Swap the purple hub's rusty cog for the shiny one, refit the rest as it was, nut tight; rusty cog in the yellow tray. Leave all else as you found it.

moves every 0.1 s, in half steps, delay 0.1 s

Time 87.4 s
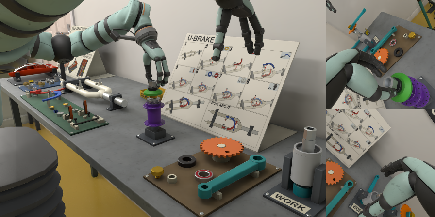C519 R532521390500600500580500560081t513490603i518589604m503590605e490482305 L494550459500600500438500579034t514486605i520440605m505439605e417531502

L480496543499486498500t499494499
L466496516499486498500t500499500
L464496481500486500500t501501500
L461498466500486500500e485514506
L463498465500486500500
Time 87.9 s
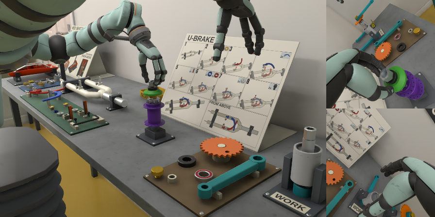C519 R533521390500600500580500560081t513490603i518589604m503590605e490482305 L490550462500600500428500569030t512481604i520437605m505439605e412532506

L499498469500486500500
L536498474500486500500m500503500
L536498499500486500500m500501500
L520498523500486500500
L517496532500486500500t498499500
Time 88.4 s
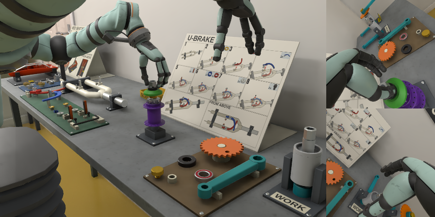C519 R533521390500600500580500560081t513490603i518589604m503590605e490482305 L493551457500600500419500559031t516483604i520439605m505439605e414532504

L521496530500486500500t495497500
L496498534500486500500t495495500
L466498534502486499500t497496500
L463496504501488497500t500499500
L472496470499488498500
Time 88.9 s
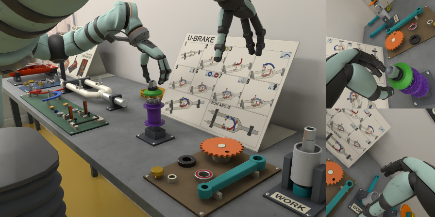C519 R533521390500600500580500560081t513490603i518589604m503590605e490482305 L492551465500600500412500547029t511481604i520439605m505440605e411531508

L474496457500486500500
L477496458501486502500i500503500e506504494
L509498470500486500500
L541498487500486500500
L534498511500486500500
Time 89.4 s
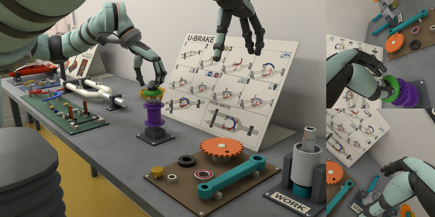C519 R532521390500600500580500560081t513490603i518589604m503590605e490482305 L490551456501600500406501535030t512482604i520440605m505439605e412532507

L511498528500486500500
L507498537500486500500t499499500
L510498535500486500500t496497500
L486498533499486498500t496495499
L458498523499486498500t498495499
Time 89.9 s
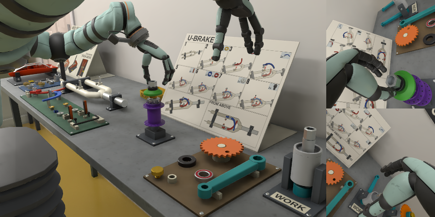C519 R532521390500600500580500560081t513490603i518589604m503590605e490482306 L495551463500600500403500522032t513484605i520440605m505439605e414530506

L463496495500486500500t500499500
L484496466500486500500
L490496448500486500500
L491496450501486502500
L518498474501488502500
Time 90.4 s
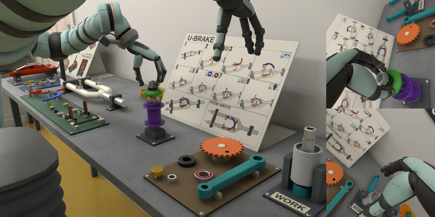C519 R533521390500600500580500560081t513490603i518589604m503590605e490482305 L489551458501600500400501509031t512482605i520439605m505437606e412530508

L542498502500488500500
L526496522499486498500
L499498532500486500500
L496498539502486499500
L499496537502486499500
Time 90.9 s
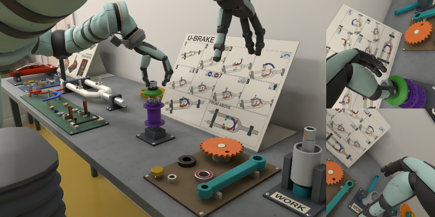C519 R533521390500600500580500560081t513490603i518589604m503590605e490482305 L494551460500600500400500496033t515485605i520440605m505439605e416528505

L476496527499486498500t497495499e482506512
L453498510500486500500t498495499
L466498484500486500500t500498499
L495496462500486500500t501500500
L506496449500486500500
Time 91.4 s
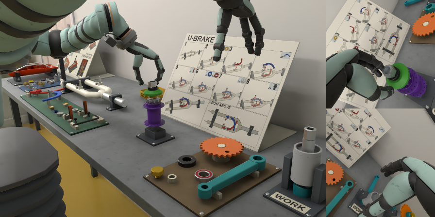C519 R533521390500600500580500560081t513490603i518589604m503590605e490482305 L489551463501600500402501482030t512481604i520437606m505439605e412528508

L507498451500486500500
L523498480500488500500
L539496517500488500500
L517496532500486500500
L489498531500486500500
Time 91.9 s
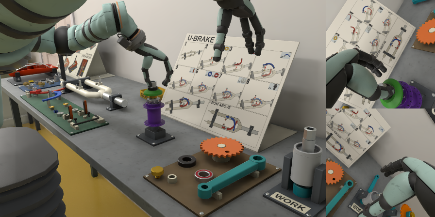C519 R533521390500600500580500560081t513490603i518589604m503590605e490482305 L495551458500600500405500470030t513482604i520440605m505439605e420525502

L484498534500486500500
L491498534500486500500t496498500
L490498507500486500500
L486498478502486499500t497494499
L488496474502492499500
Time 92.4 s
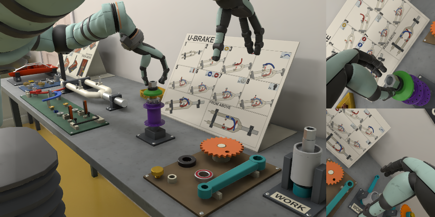C519 R532521390500600500580500560081t513490603i518589604m503590605e490482306 L492551463500600500410500457031t512483605i520440605m505439605e418524504

hold
Lt501500500
hold
Lt502501500
hold
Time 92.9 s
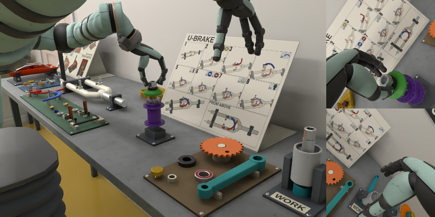C519 R533521390500600500580500560081t513490603i518589604m503590605e490482305 L491551460500600500411500455029t512481604i520440605m505439605e420523503

L507498496
L527498490
L522496495
L496496509
L481496524
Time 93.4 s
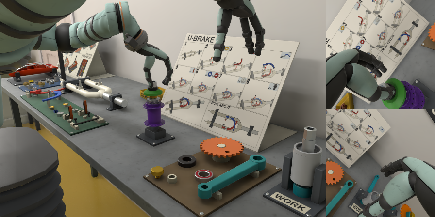C519 R533521390500600500580500560081t513490603i518589604m503590605e490482305 L495551459500600500411500455031t513483604i520440605m505439605e422523500

L485498535t498498500
L478498530t496497500e477512517
L455498509t496493500
L460498485t499497500
L494498469
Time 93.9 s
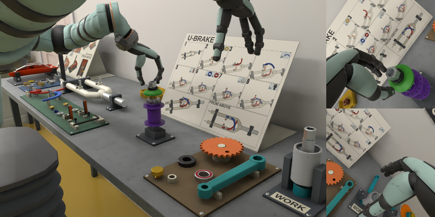C519 R533521391500600500580500560081t513490603i518589604m503590605e490482306 L488551464501600500411501455030t512482605i520440605m505439605e416524506

L516496457t501501500
L516496450498500501500
L520496471
L533496507
L524496532
